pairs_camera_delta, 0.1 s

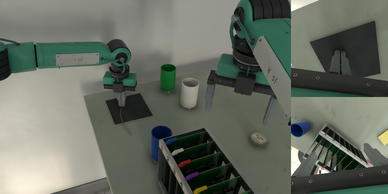R 197 31 596, 0 79 61, 93 22 -29, 110. L -88 20 1032, 1 79 61, 99 8 -12, 1. Camera 658, 0 -79 -61

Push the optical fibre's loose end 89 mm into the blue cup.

R: position x=+0 y=+0 z=+0 rotation rx=+0.0 ry=+0.0 rz=-0.1 | L: position x=+0 y=-6 z=-5 grip=-1
